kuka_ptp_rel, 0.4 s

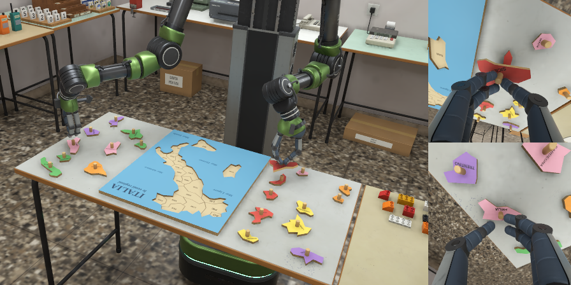R joints 35 16 74 -40 -89 -90, 436 -554 65, 0 0 -100, 57 82 0, 15, tips 0 -16 145, 12 16 146, -12 16 146. L joints -20 -23 118 -36 -102 -61, 336 200 85, 22 -5 -97, -17 98 -9, 2, tips 0 10 146, 12 -13 148, -12 -7 146. Torso joints 698. Base. Camera 1589 337 828, -83 -25 -49, -33 94 6

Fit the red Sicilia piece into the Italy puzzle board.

R: GRIP(15.2)
L: PTP_REL {A1 -19.21, A2 2.67, A3 -1.45, A4 1.40, A5 -5.70, A6 5.91}
L: GRIP(0.0)
